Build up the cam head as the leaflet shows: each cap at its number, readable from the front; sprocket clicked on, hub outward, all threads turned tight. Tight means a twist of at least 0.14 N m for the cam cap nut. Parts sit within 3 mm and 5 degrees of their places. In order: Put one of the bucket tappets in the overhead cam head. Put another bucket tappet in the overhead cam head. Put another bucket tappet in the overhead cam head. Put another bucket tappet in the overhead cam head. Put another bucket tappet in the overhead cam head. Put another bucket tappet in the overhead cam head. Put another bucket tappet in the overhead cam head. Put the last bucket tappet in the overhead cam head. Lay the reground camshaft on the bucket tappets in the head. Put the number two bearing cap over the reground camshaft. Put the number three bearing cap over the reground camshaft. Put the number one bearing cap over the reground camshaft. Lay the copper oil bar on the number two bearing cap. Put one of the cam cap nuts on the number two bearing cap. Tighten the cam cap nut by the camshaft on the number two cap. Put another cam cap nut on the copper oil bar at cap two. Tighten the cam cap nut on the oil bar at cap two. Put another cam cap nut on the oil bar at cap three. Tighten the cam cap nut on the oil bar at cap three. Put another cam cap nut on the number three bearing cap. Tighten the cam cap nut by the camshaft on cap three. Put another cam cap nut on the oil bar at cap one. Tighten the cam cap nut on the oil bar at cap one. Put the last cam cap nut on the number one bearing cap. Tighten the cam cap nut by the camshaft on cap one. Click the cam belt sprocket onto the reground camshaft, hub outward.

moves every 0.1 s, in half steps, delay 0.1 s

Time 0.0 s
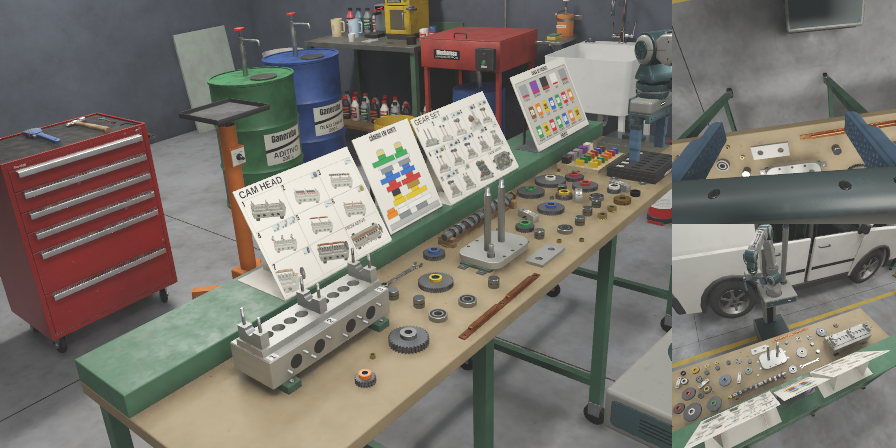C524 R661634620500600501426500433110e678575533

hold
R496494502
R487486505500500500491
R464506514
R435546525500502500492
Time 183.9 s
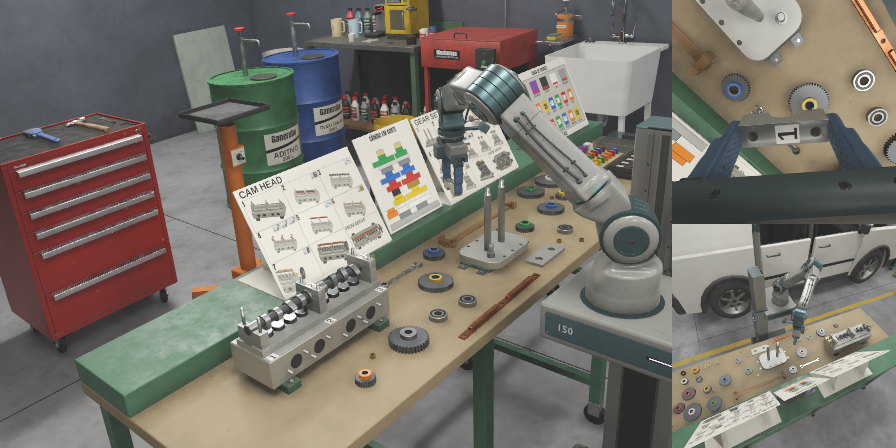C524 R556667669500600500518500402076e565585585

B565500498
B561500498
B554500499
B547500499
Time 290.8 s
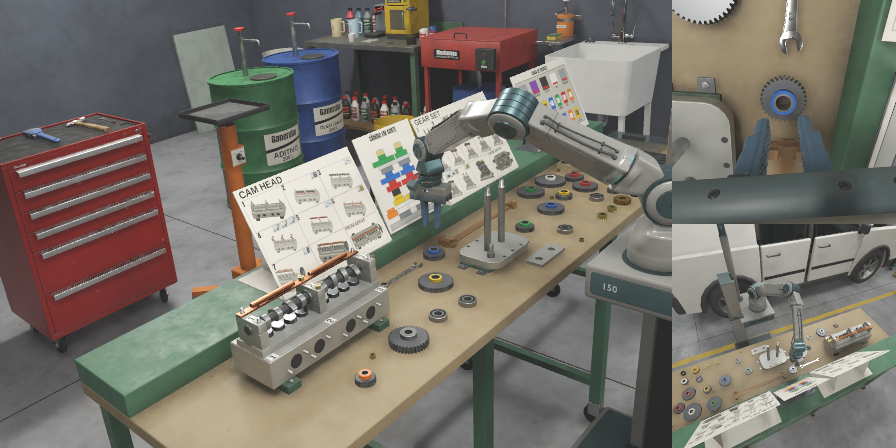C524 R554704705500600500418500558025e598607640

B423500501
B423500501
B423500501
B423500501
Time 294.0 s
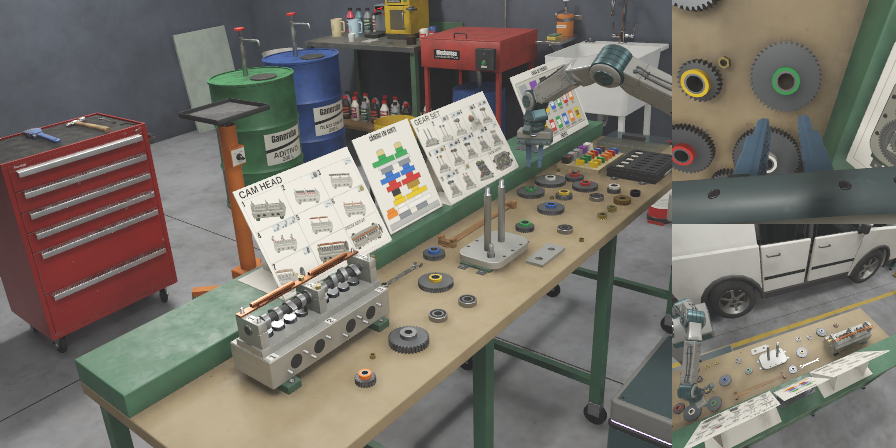C524 R656706815500600500410500544025e687610745

R585510604500480500500
R583510604500480500500
R585510604500480500500
R580514599500480500500
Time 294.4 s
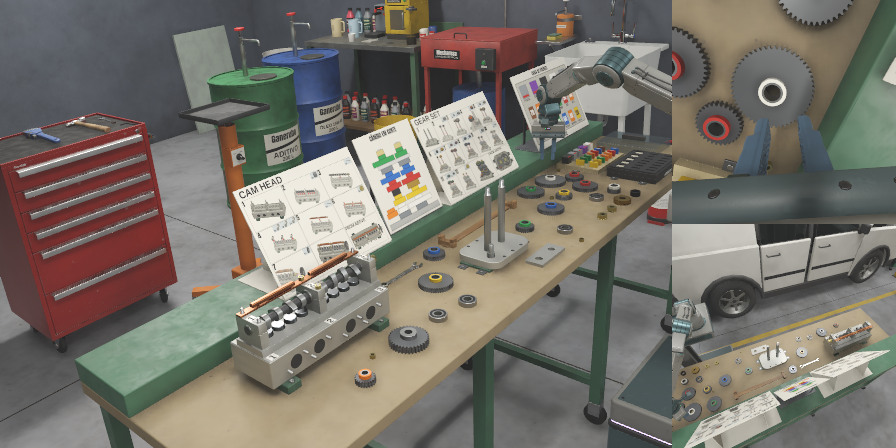C524 R673708837500600500405500530025e697617762

R573520588502482500500
R548530559502488500500
R523536527
R505526507
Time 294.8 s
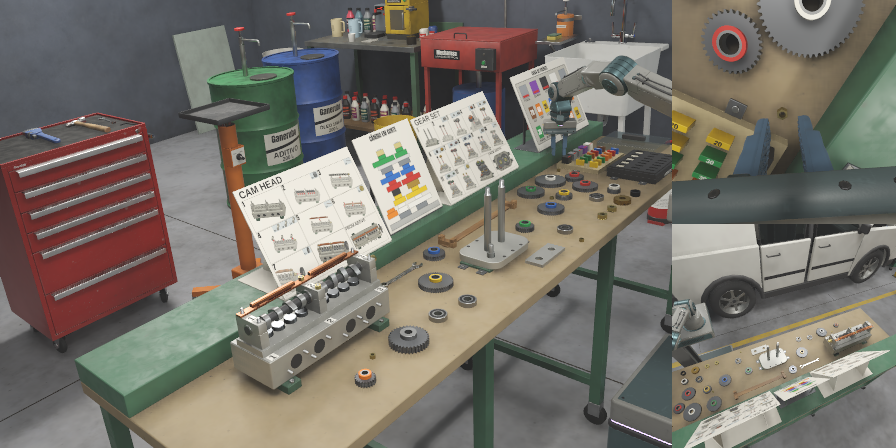C524 R686713853500600500402500520025e705626773

hold
R500500500
hold
R500504500
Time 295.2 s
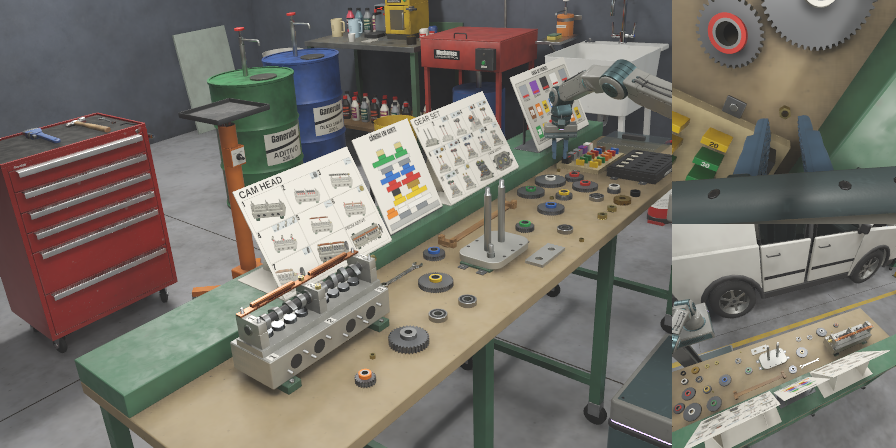C524 R686716854500600500402500520025e705627773

R499518506500502502500
R501534510
R501544510500502500500
R502546504500502500500
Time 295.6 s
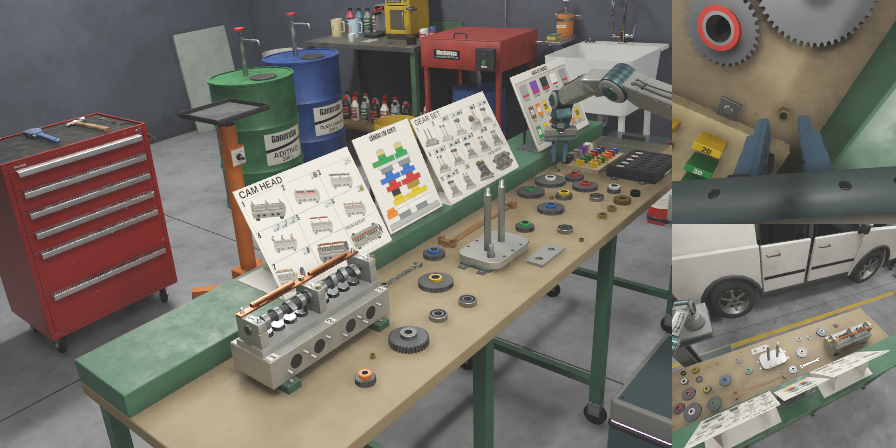C524 R687722855500600500402500521025e706632775

R500538502500502500500
R500530500
R498516500
hold
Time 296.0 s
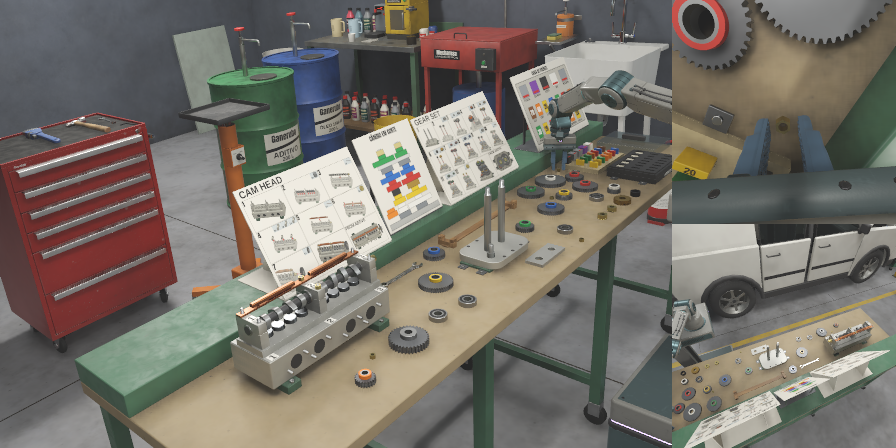C524 R686728855500600500402500522025e706636776

hold
R500498500500500500475
hold
hold
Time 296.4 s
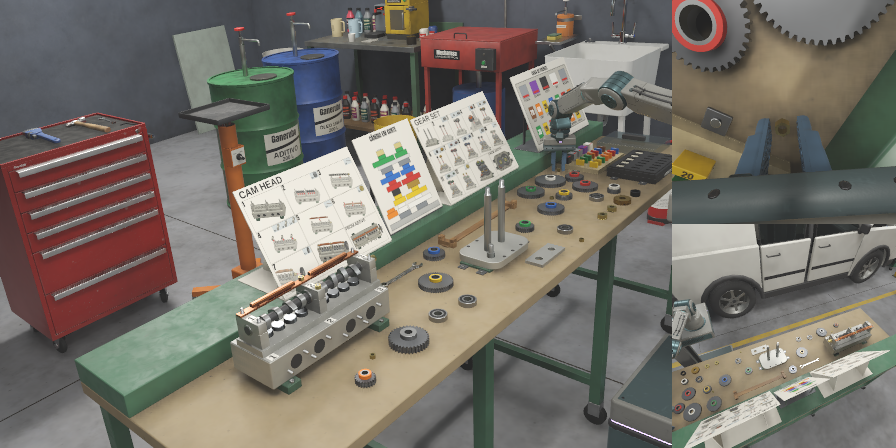C524 R686728855500600500402500522012e706636776

hold
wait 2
R500468500
R498432498500498500500
R491402487500488500500e490438477
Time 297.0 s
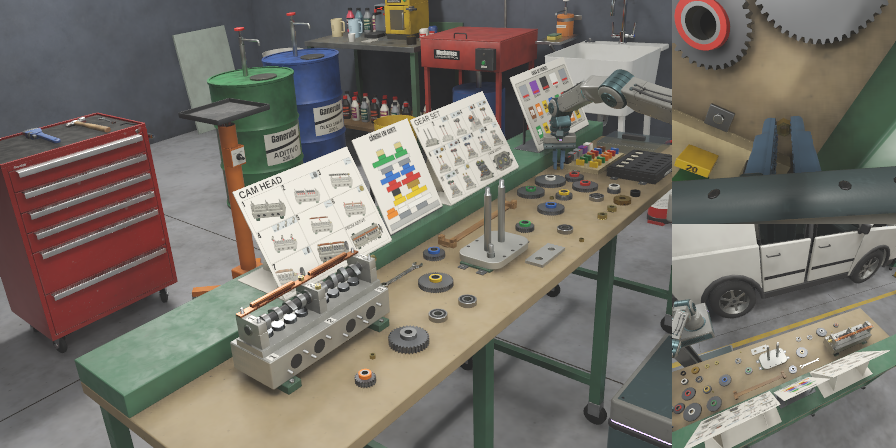C524 R686721855500600500402500521012e706632775

R479400470500474500500
R454422439500446500500
R431450410500420500500
R419468393500404498500
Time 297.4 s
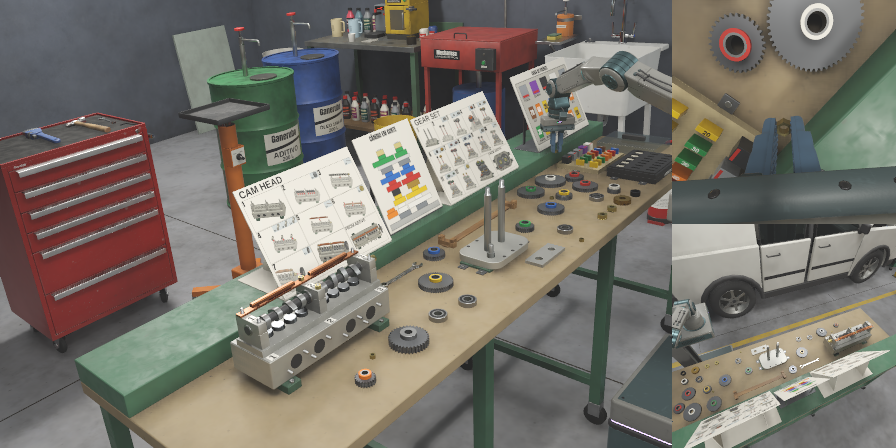C524 R678705844499600500401499485012e701615765

R417470391498402498500
R417472391498400500500
R417472391498400500500
R417472391500400500500
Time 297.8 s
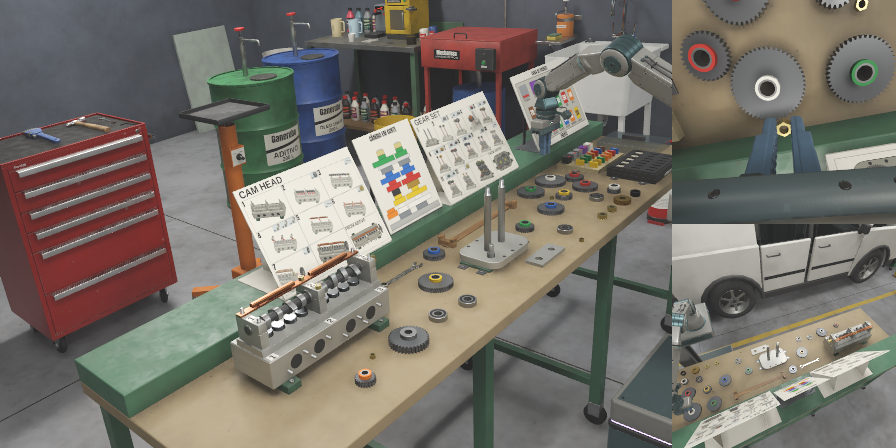C524 R661700821500600500436500423012e697602750

R421472395500406500500
R435476415500422500500
R454484439500444500500
R475492467498470500500
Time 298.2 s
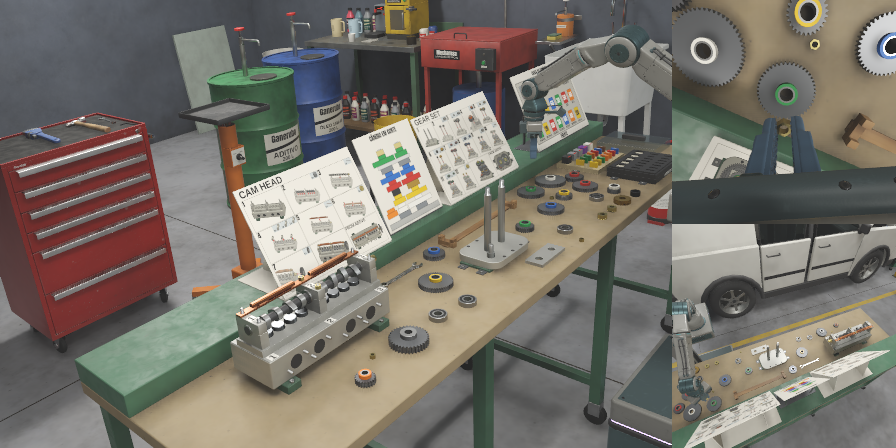C524 R647695802500600501487501401012e696595741

hold
hold
hold
hold
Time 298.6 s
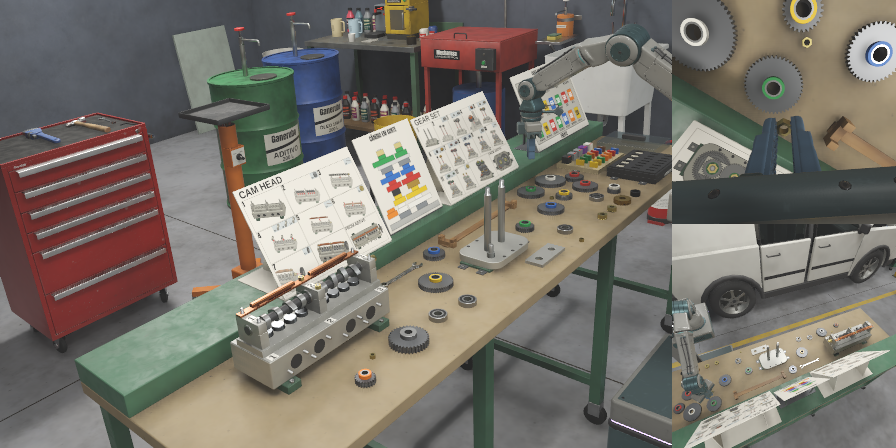C524 R646694801500600500492500400012e696595741

hold
B502500500
B506500500
B514500500
B522500500
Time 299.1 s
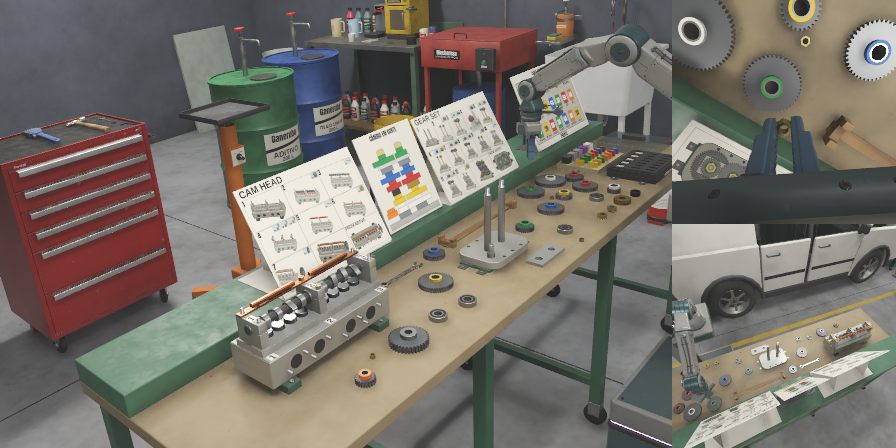C524 R644694799500600500491500400012e694595739

B530500500
B536500499
B543500499
B549500498
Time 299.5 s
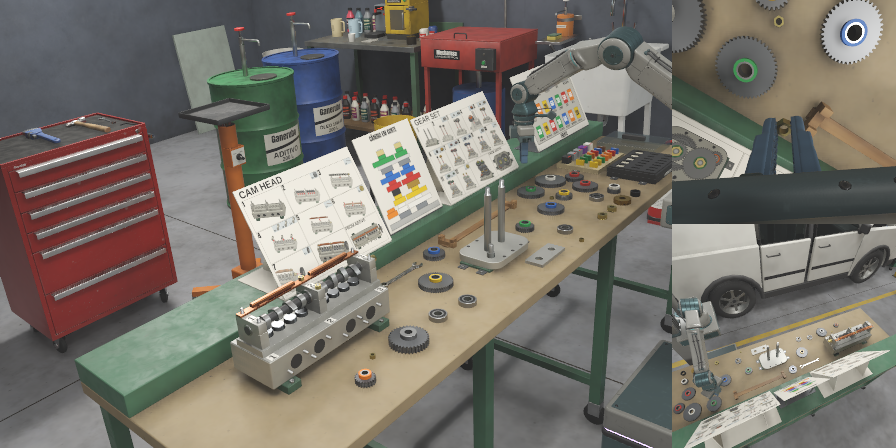C524 R635694789500600500491500400012e684595729

B555500498
B560500498
B564500498
B568500498
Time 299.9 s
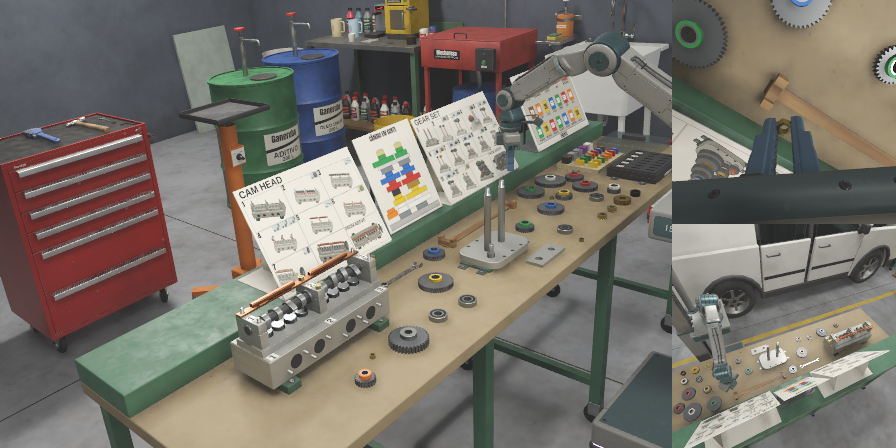C524 R618694772500600500491500400012e668595712

B571500498
B574500498
B575500498
B575500498
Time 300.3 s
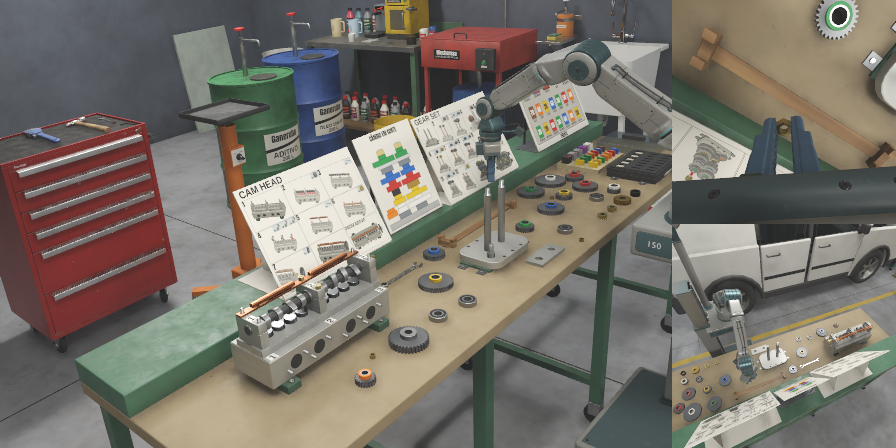C524 R597694750500600500490500400012e647595690

B575500498
B574500498
B573500498
B570500498
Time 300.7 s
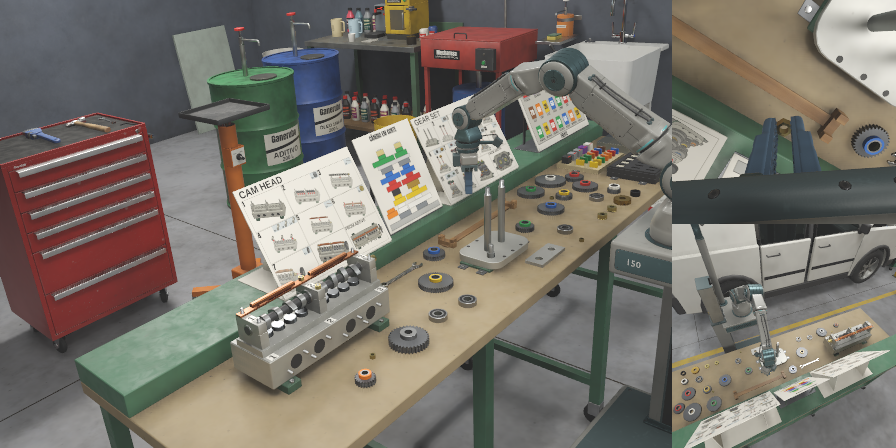C524 R576694729500600500490500401012e625595668

B567500498
B562500498
B558500498
B552500498
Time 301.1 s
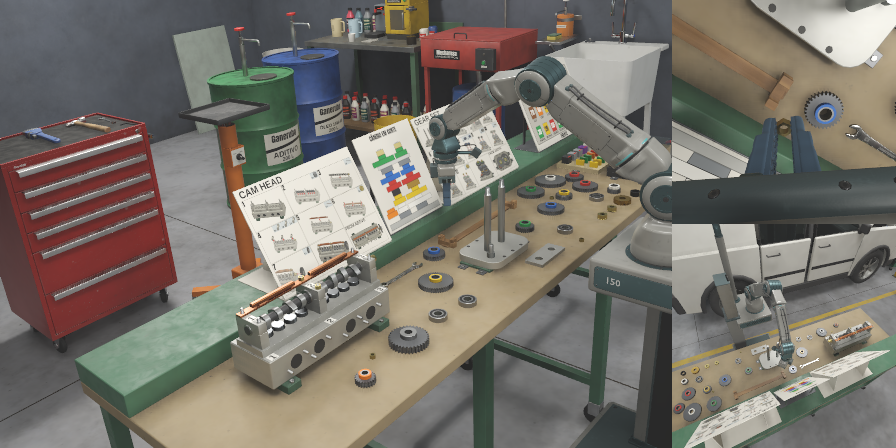C524 R558694710500600500489500401012e607595650

B547500499
B540500499
B534500499
B526500499
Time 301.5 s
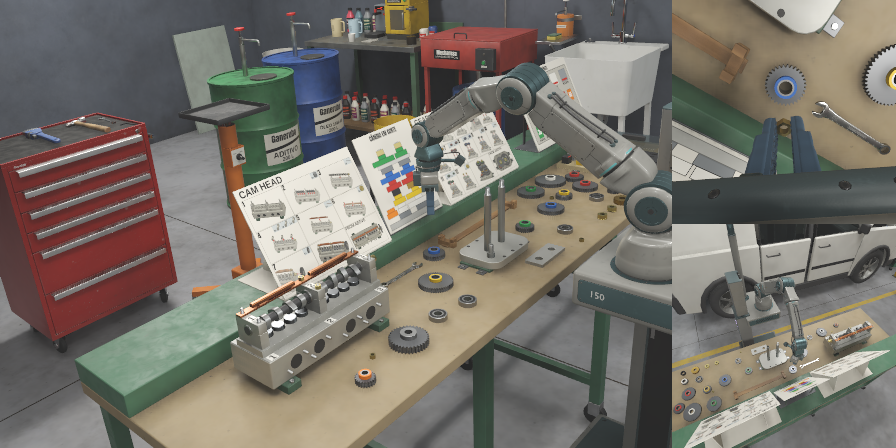C524 R546694698500600500489500401012e595595637

B519500500
B511500500
hold
hold
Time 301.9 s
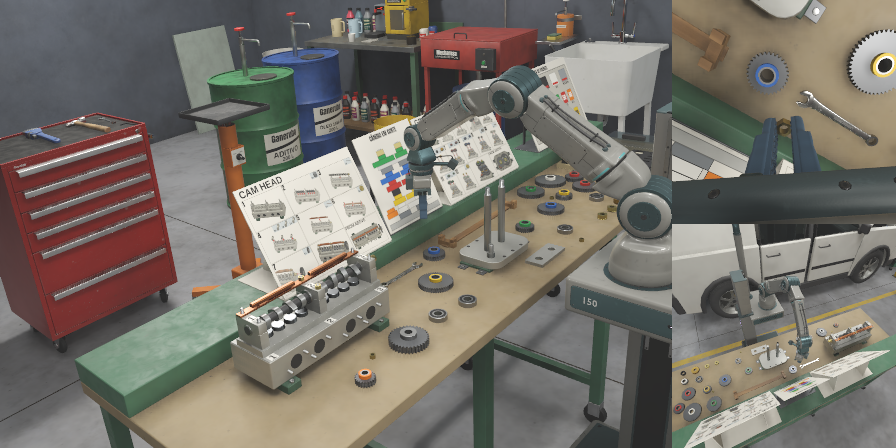C524 R543694695500600500489500401012e591595634

hold
hold
hold
hold
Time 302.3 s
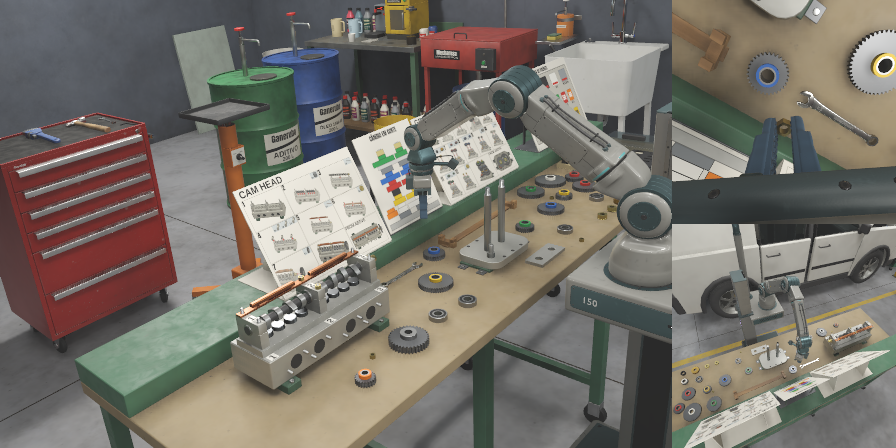C524 R543694695500600500489500401012e591595634

R482492478500478500500
R461484452500454500500
R440474423500430500500
R427468408500414500500
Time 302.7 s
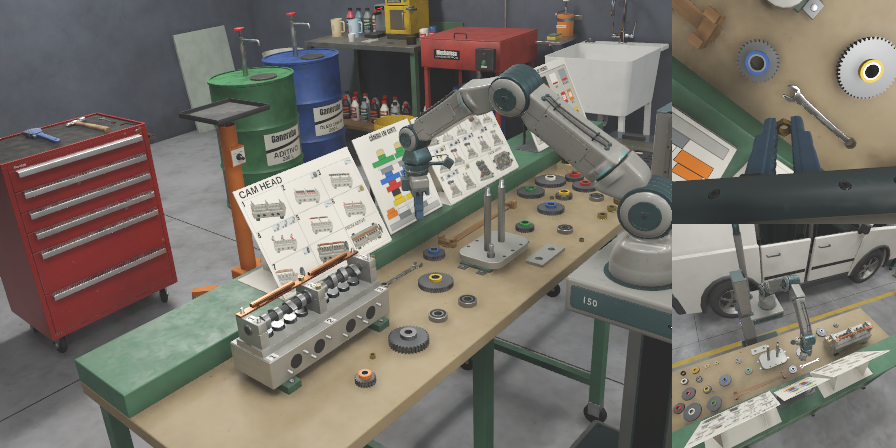C524 R536692686500600500518500402012e591593630

R420466401500406500500
R419466397500406500500
R419468397500406500500
R418466399498404502500
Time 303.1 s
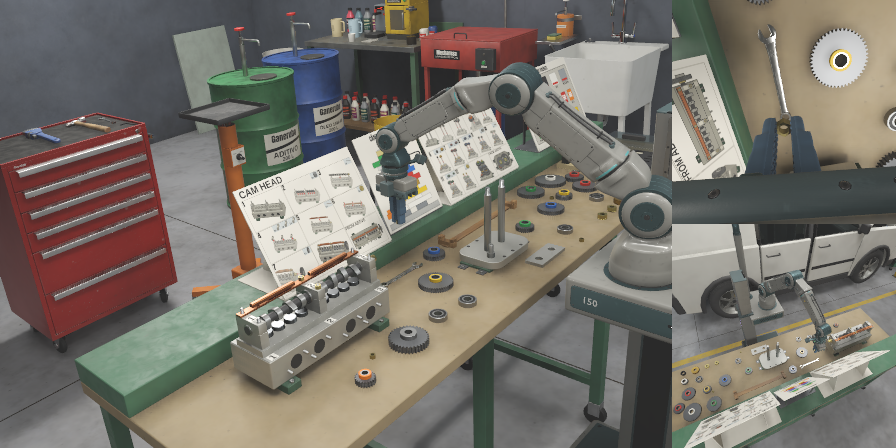C524 R519685665500600500576500435012e588591623

R418468401498404502500
R420468401500406500500
R420468399500406500500
R424468403500410500500
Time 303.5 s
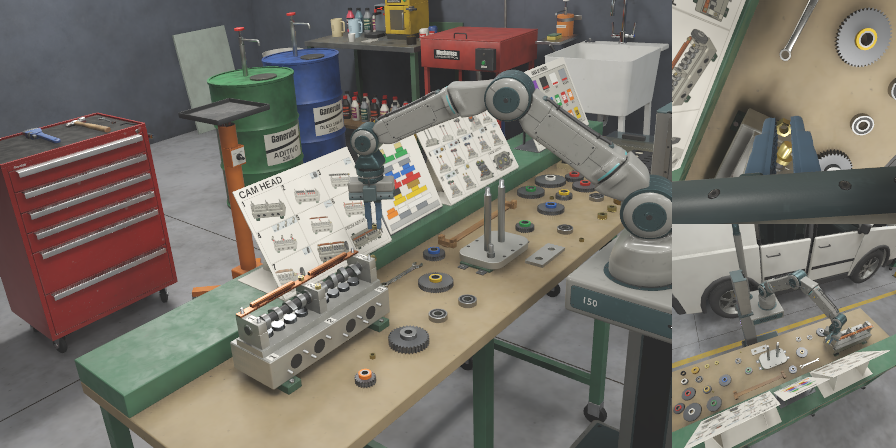C524 R502678643500600500600500499012e583595618

R438474423498426502500
R456482443498448502500
R477490473500472502500
R493498491500490500500
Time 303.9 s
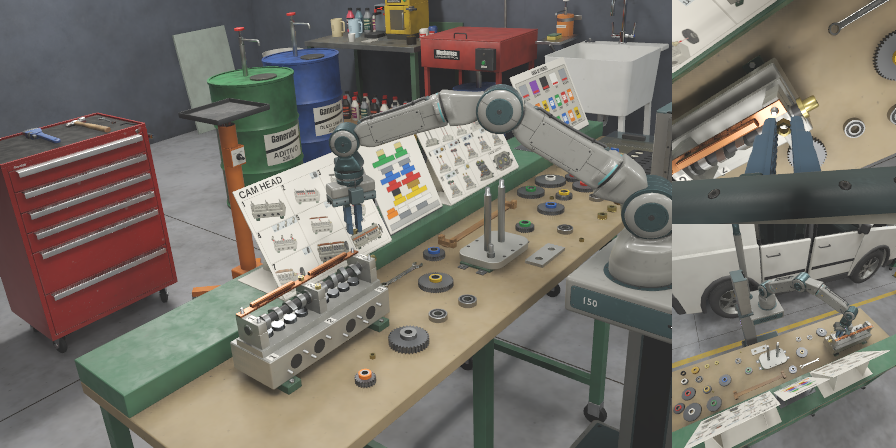C524 R493674631500600500592500538012e578600614

R500500500
hold
R498504498
R494524495
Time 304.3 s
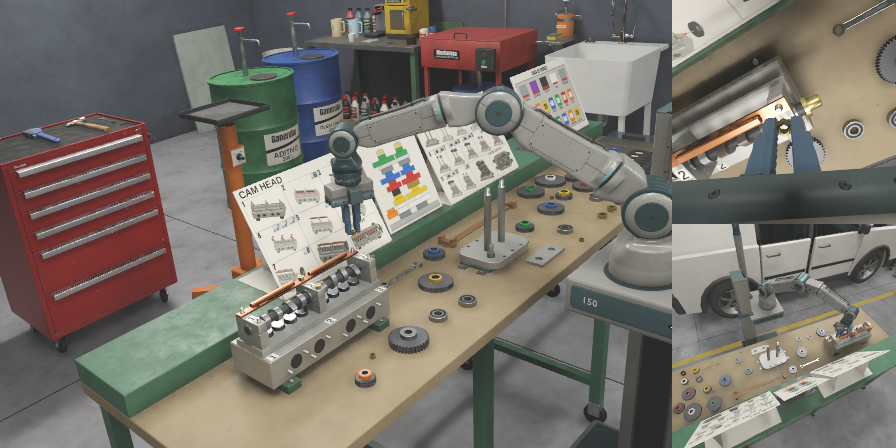C524 R493674631500600500592500539012e578600614

R490544495
R492548497
R498536500
R502524500
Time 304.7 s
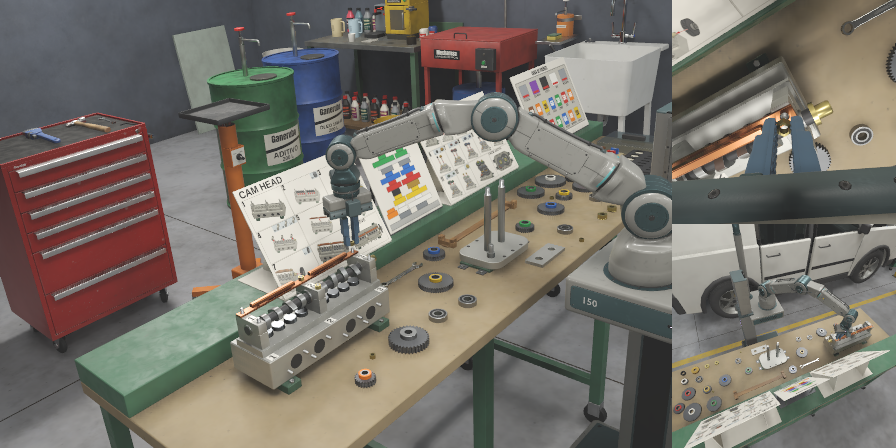C524 R491682630500600500592500539012e575603614

R502520500
hold
R500506498
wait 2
R500502500500524500500
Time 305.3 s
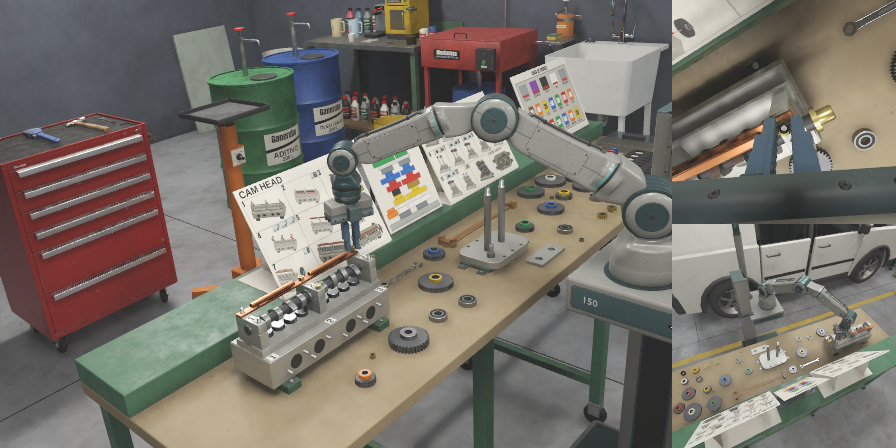C524 R491684630500600500592500539012e575604615

R500500500500552500500
R500500500500584500500
R500500500500606500500
R498500498500616500500
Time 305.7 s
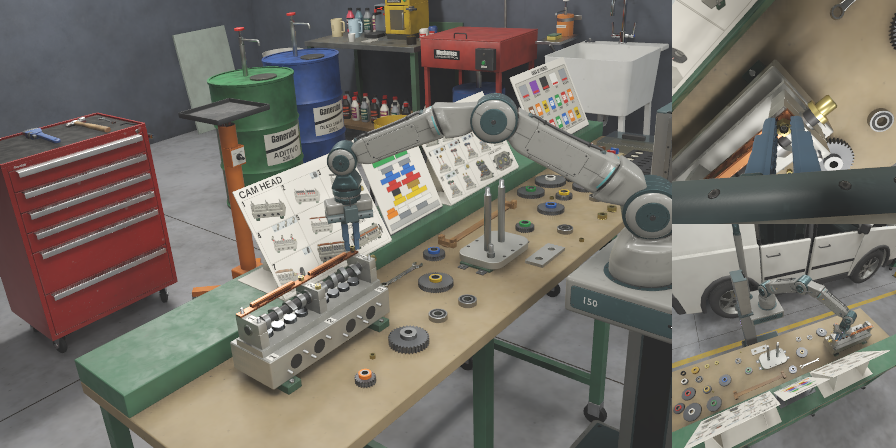C524 R491684630500600500600500496012e575603612

R498500498500618500500
R498500498500618500500
R498500498500618500500
R498500498500620500500
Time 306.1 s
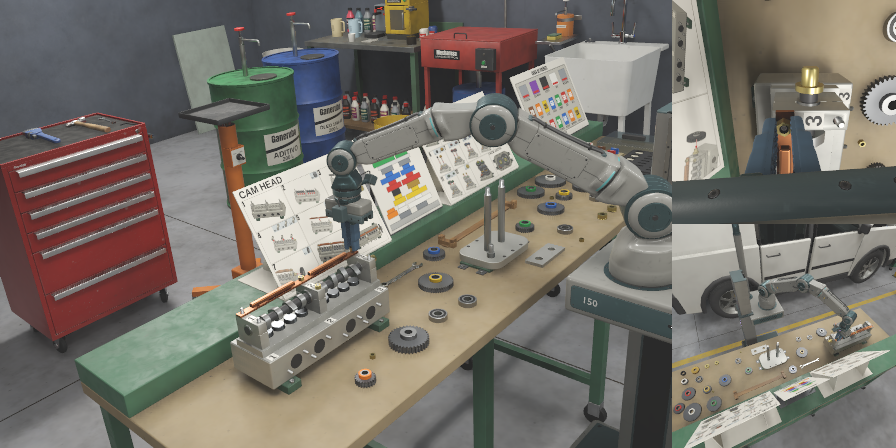C524 R491684631500600500563500422012e573603607

R498500498500620498500
R498500498500618498500
R498500498500618500500
R498500498502620500500
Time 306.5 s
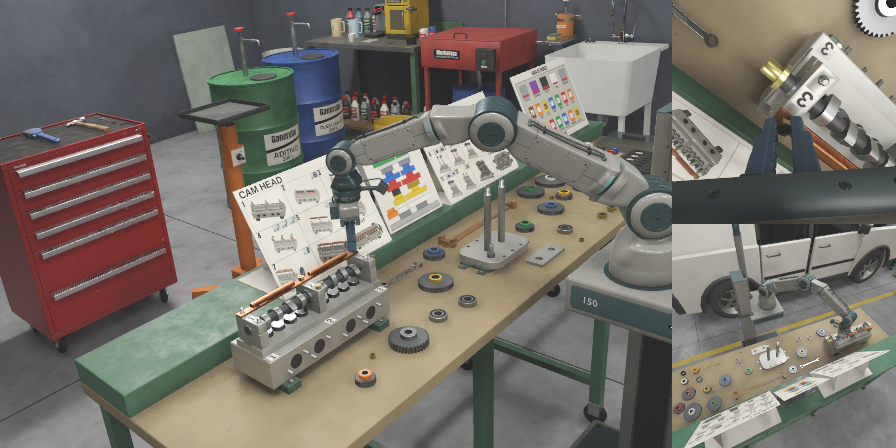C524 R491684631500600500482500402012e572604602

R498500498502620500500
R498500498500618500500
R498500498500618500500
R498500498500620500500
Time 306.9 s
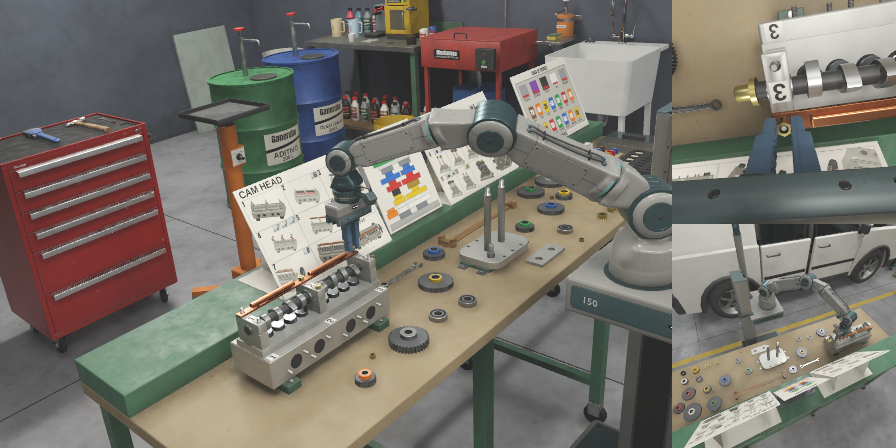C524 R492685631500600500414500450012e570606598

R498500498500620500500
R498500496500618500500
R498500496502618500500
R498500496502620500500
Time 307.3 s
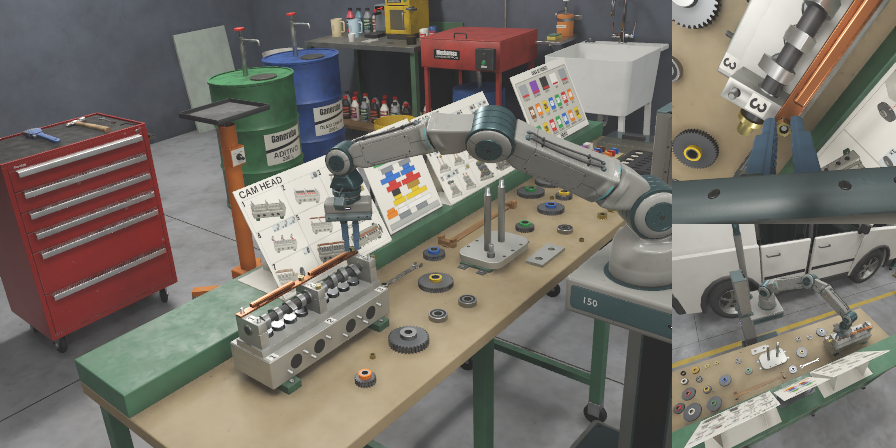C524 R492685631500600500405500532012e569608594

R498500496500616500500
R498500496500594500500
R498500496500568500510
R498500496500538500508
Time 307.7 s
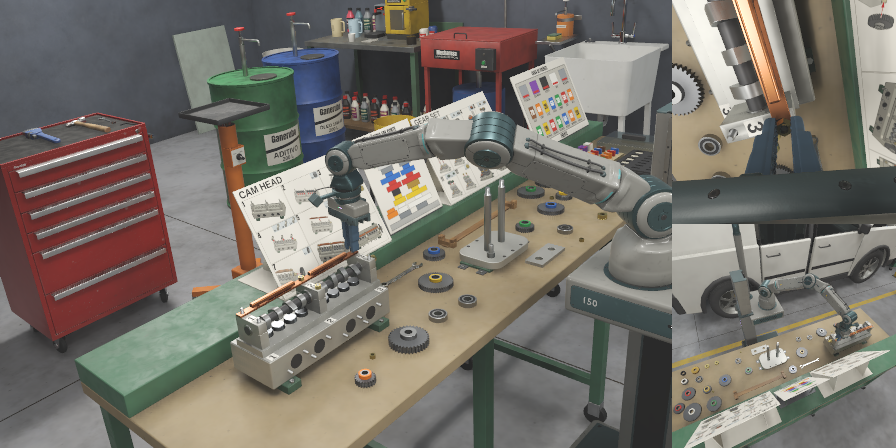C524 R492685631500600500453500588012e568610591

hold
hold
R502500502500496500500
R500500502500476500500e500500500
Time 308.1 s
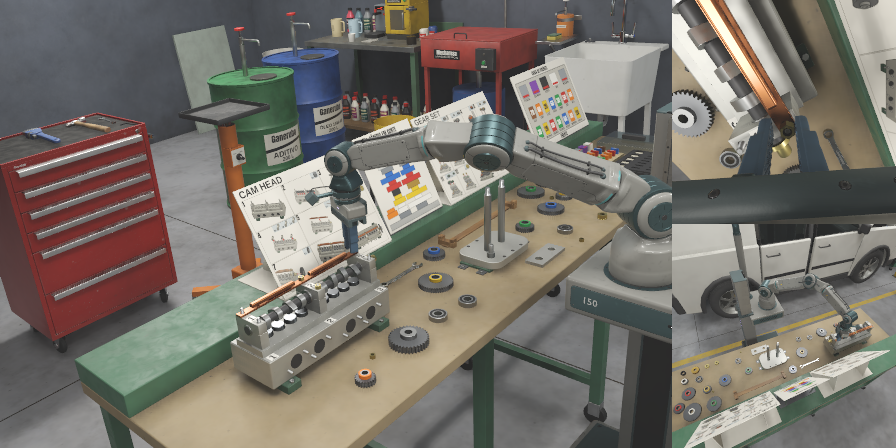C524 R491685630500600500462500593020e568610590

R500500502500450500500
R500500502498418500500
R502498502498394500500
R502498502500382502500
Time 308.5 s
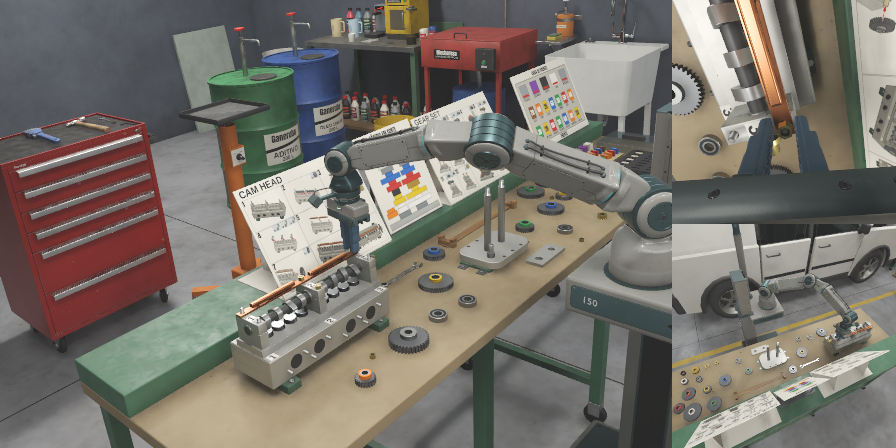C524 R491685631500600500427500568020e568609593

R500500498500378502500
R500500498500378500500
R500500500500380500500
R500498500500380500500
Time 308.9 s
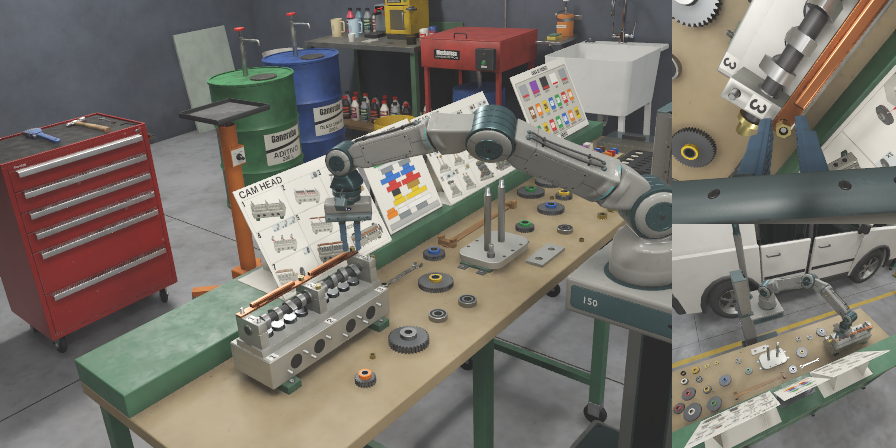C524 R491685631500600500401500488020e570606597

R500498500500378500500
R500500500500378500500
R500502500498380500500
R502500500498380500500
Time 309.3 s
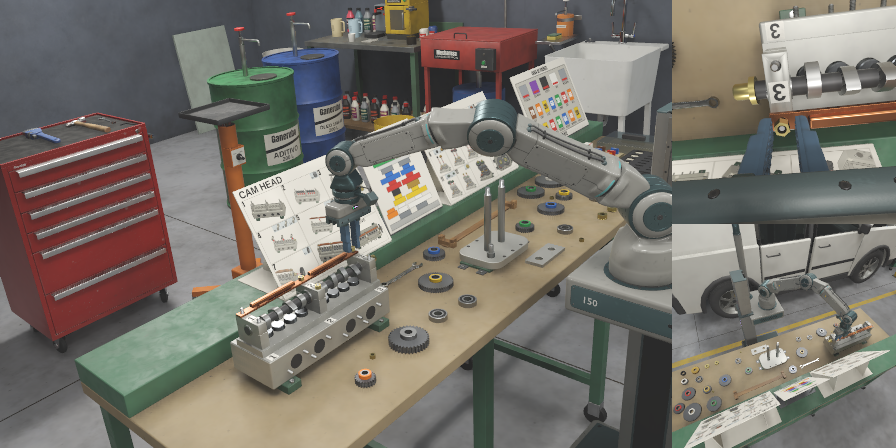C524 R491685630500600500446500416020e572605602

R502498500500378500500
R500498500500378500500
R500500500500380500500
R500502502500380500500
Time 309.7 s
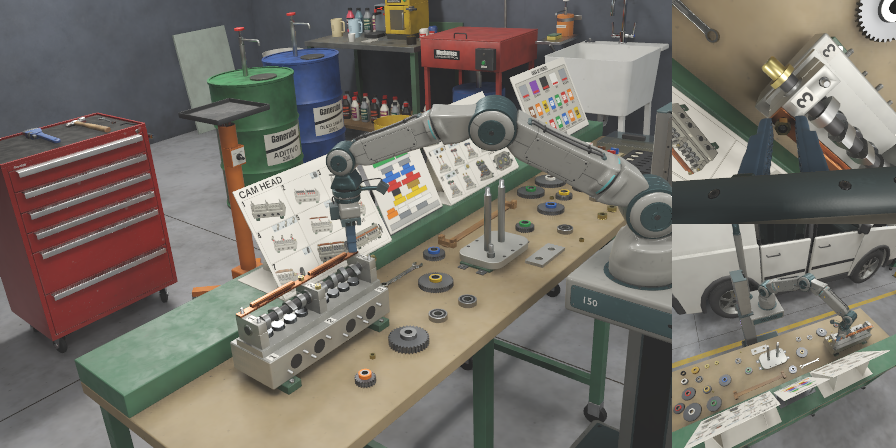C524 R491684630500600500530500404020e573604606

R500500502500380500500
R502500500500378500500
R502500500500378500500
R500500500498380500500
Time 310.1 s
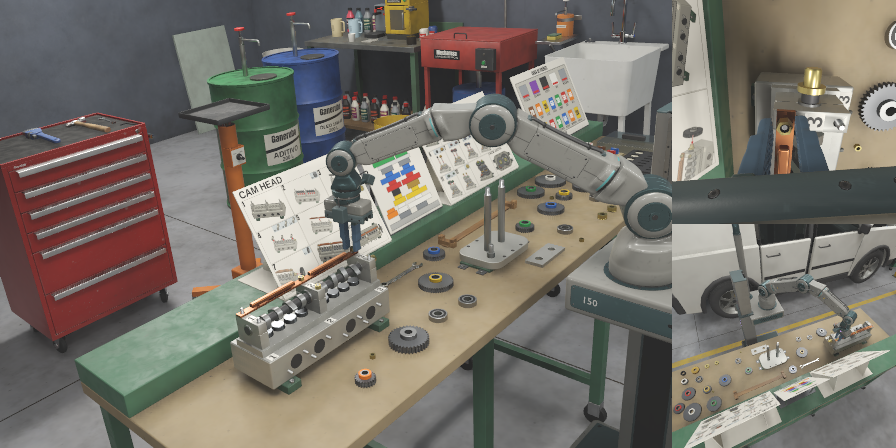C524 R491685630500600500592500461020e574603611

R500500500498380500500
R500500500500380500500
R500500500500382500500
R500500500500402500500
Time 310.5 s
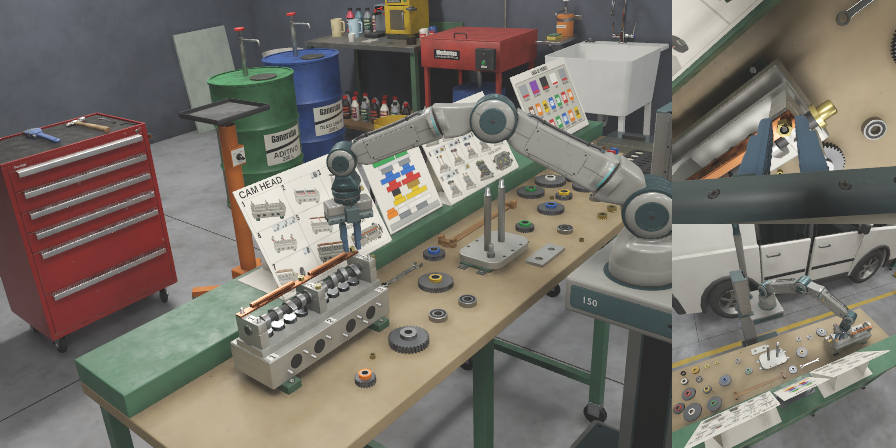C524 R491684630500600500589500545020e575604616

R500500500498430500500
R502498502500462500500
hold
hold
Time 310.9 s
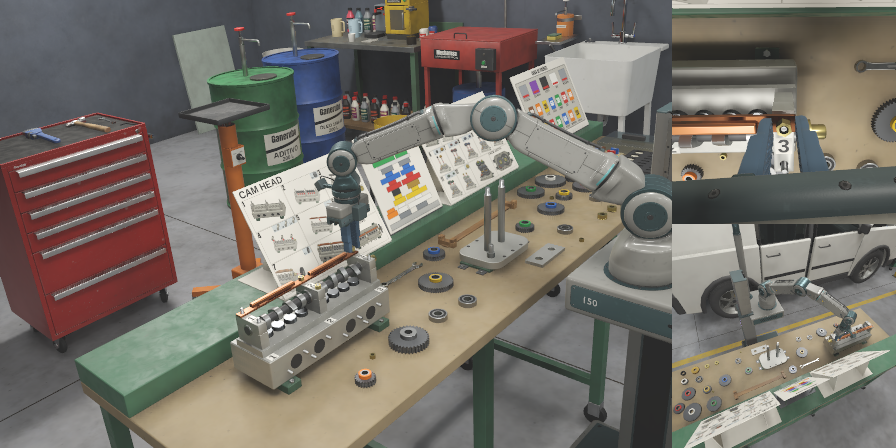C524 R491684631500600500561499579020e576604618

hold
hold
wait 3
R500500500500500500480
hold
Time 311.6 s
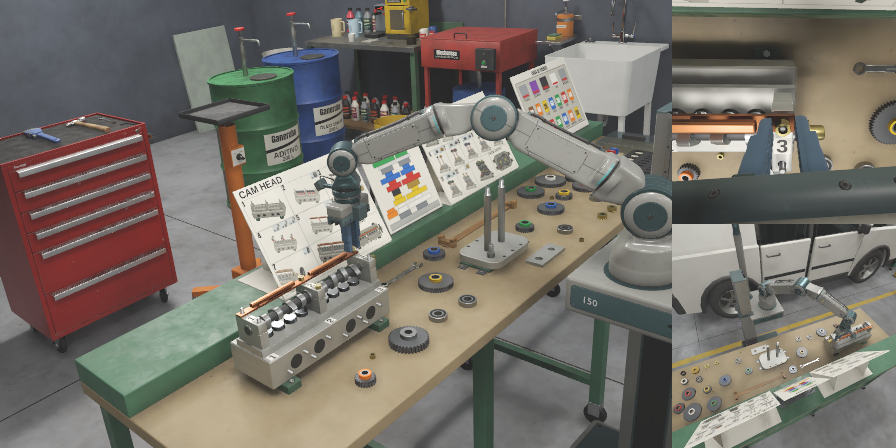C524 R491684630500600500562500579013e576604618

R502502502500500500500
hold
R502500502500514500500
R502500502500536500500
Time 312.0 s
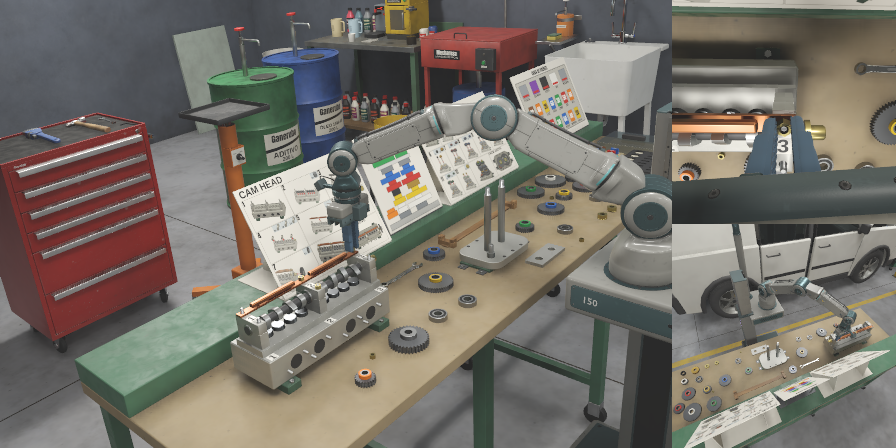C524 R491684630500600500564500577012e576604618

R502500502500566500500
R502500502500596500500
R502500502502616500500
R502500502502622498500
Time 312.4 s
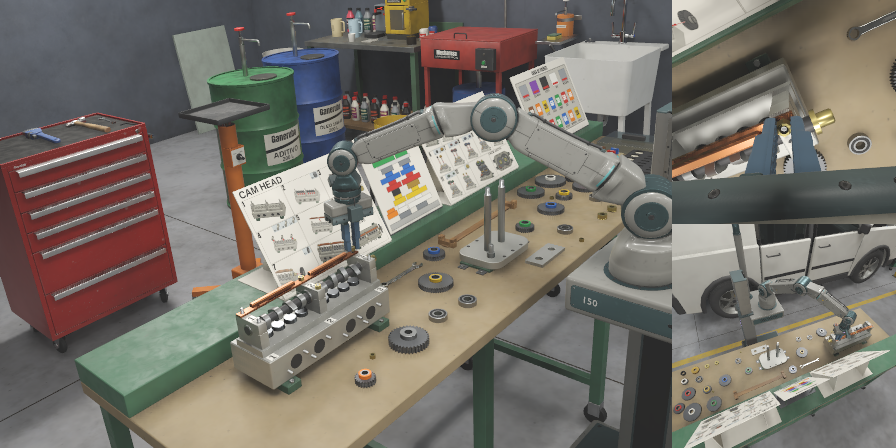C524 R491685630500600499597501525012e575604615

R502500502502622498500
R500500500502620500500
R500500500502620500500
R500500500500620500500
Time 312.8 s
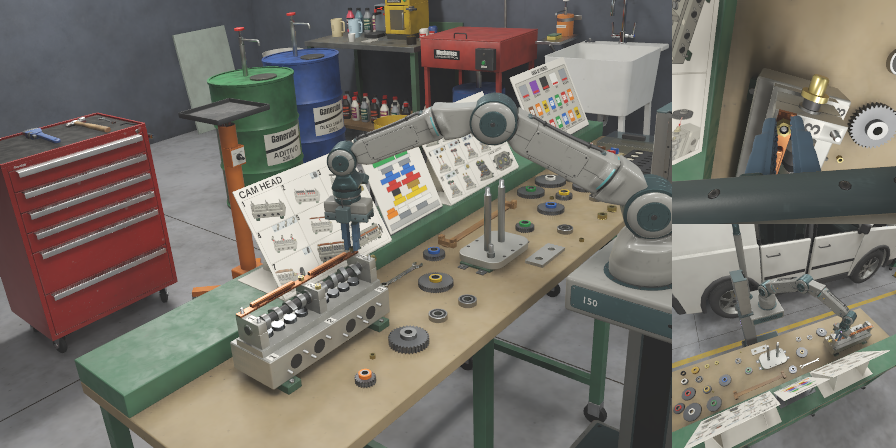C524 R491685631500600500581500442012e574603610

R500500500500622500500
R500500500500622498500
R500500500500620498500
R500500500502620500500e489506469
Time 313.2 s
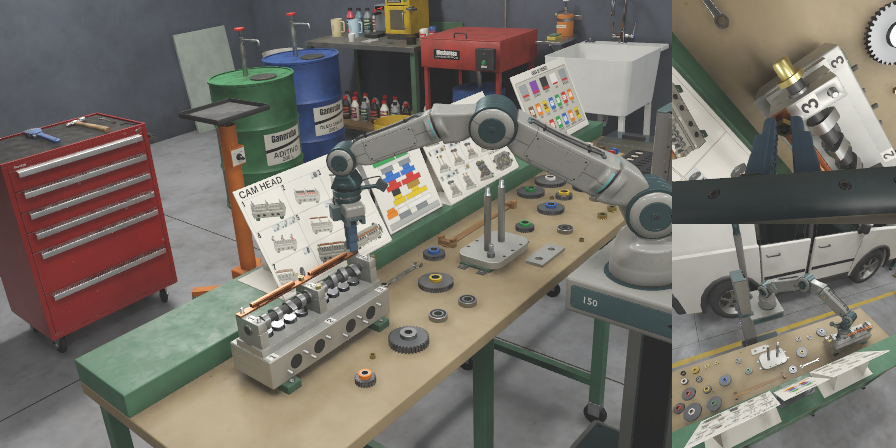C524 R492685631500600499507499400012e572604605

R500500498502620500500
R500500498502622500500
R500500498500622500500
R500500500500620500500
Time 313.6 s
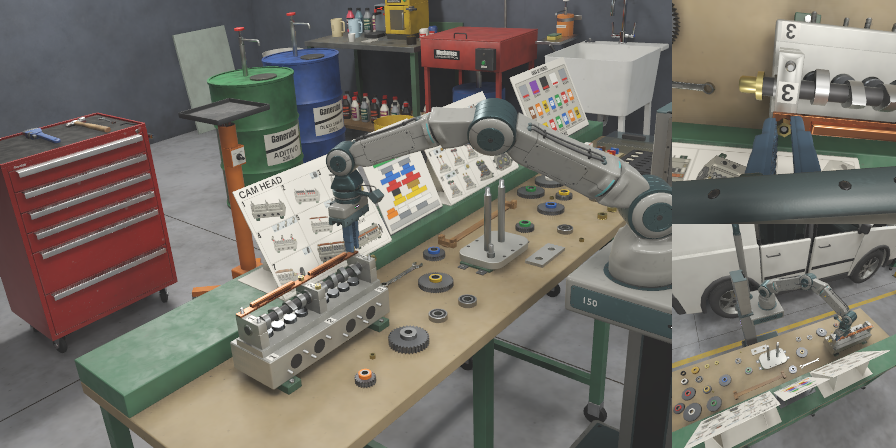C524 R492685631500600500428500431012e571605599

R500500498500620500500
R500500498500620500500
R500500498500622498500
R500500498500622498500
